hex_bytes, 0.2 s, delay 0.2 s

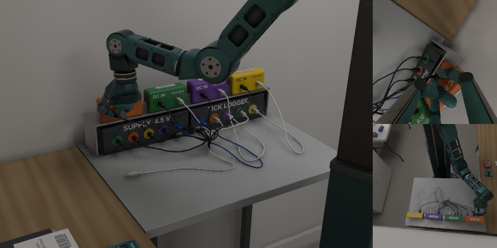R -198 604 1341, -27 83 49, -40 -56 73, 24, tips 0 29 106, 14 8 151, -14 8 150. Base. Camera 1563, 0 43 90, 100 0 0

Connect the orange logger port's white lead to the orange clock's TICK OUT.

800800800800800800C348008008007E67EB8238237E8822800800800
